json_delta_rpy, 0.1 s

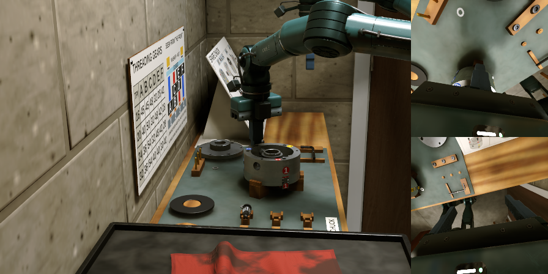R 378 -341 244, -1 0 -100, -1 -100 0, 110. L 502 -68 89, 0 0 -100, -85 -52 0, 0. Base. Camera 406 1196 505, 16 -94 -30, -99 -16 -3

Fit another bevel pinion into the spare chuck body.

{"left": {"position": {"x": -0.8, "y": 1.9, "z": 0.0}}}
